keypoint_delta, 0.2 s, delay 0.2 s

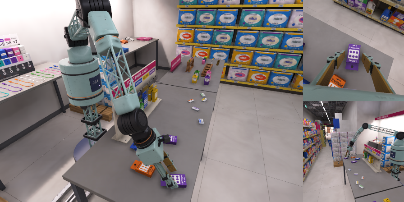R 84 679 505, 47 88 -1, -4 1 -100, 74. Base. Camera 1574, -1 50 87, 100 1 0

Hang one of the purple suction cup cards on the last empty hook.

R499514501501499498501498498 B500500500
